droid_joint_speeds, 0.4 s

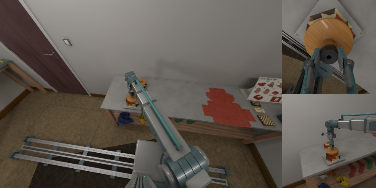R joints -33 88 84 84 0 -88 167, 577 341 158, 0 0 -100, 72 -69 0, 35. Torso joints 552. Base. Camera 28 180 899, 60 8 -80, 14 -99 0

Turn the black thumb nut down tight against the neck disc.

[0.00, 0.00, 0.000, 0.000, 0.00, 0.00, 0.00, 0.52, 0.000, 0.000, 0.000, 0.000]
